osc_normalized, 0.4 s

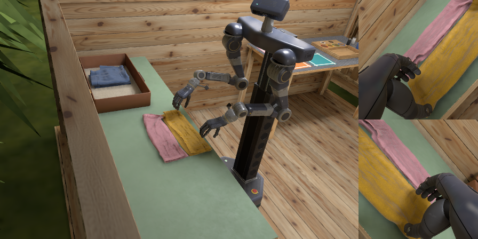R 400 -206 84, 19 2 -98, 94 27 19, 62, tips 15 8 124, 21 85 125, 4 85 125, -13 86 122, -27 87 109. L 399 109 86, 19 -4 -98, -89 40 -19, 62, tips 15 -8 124, 21 -85 125, 4 -85 125, -13 -86 122, -27 -87 110. Base. Camera 1305 1208 1165, -44 -69 -58, -87 48 9

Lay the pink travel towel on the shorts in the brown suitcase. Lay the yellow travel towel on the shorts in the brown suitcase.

[0.104, 0.072, 0.033, -0.039, 0.039, 0.396, -0.30, 0.000, 0.000, 0.000, 0.000, 0.000, 0.000, 0.000, 0.000, 0.000, 0.000, 0.000, 0.000, 0.000, 0.000, 0.000, 0.014, -0.061, 0.034, 0.047, 0.048, -0.407, -0.30, 0.000, 0.000, 0.000, 0.000, 0.000, 0.000, 0.000, 0.000, 0.000, 0.000, 0.000, 0.000, 0.000, 0.000, 0.000, 0.000, 0.000, 0.000]
